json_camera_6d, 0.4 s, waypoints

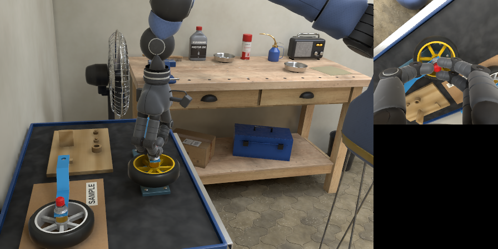R -78 65 921, -5 92 38, -37 33 -86, 4, tips 0 -15 158, 15 11 160, -15 11 160. Camera 531, 5 -92 -40
{"arm": {"position": [-0.078, 0.065, 0.921], "rotation": [0.926, 0.188, -0.329, -0.375, 0.334, -0.865], "gripper": 0.004, "thumb": [0.000, -0.015, 0.158], "index": [0.015, 0.011, 0.160], "middle": [-0.015, 0.011, 0.160]}}

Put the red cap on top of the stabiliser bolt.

{"arm": {"position": [-0.078, 0.065, 0.921], "rotation": [0.926, 0.189, -0.328, -0.374, 0.335, -0.864], "gripper": 0.014, "thumb": [0.000, -0.020, 0.158], "index": [0.015, 0.018, 0.160], "middle": [-0.015, 0.017, 0.160]}}
